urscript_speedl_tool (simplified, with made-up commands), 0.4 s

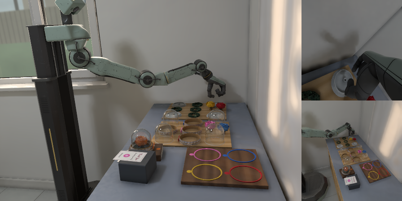R 400 487 1697, 0 100 0, 96 0 28, 14, tips 22 33 129, 23 79 130, 8 52 90, -14 48 80. Base. Camera 550, -2 27 96, 100 8 0

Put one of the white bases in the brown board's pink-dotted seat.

speedl(in_tool([0.000, 0.000, 0.018, 0.00, 0.00, 0.00]), a=5)
rq_move(225)
set_thumb([0.000, 0.000, 0.000])
set_index([0.000, 0.000, 0.000])
set_middle([0.000, 0.000, 0.000])
set_ring([0.000, 0.000, 0.000])
set_base([0.000, 0.000, 0.000])
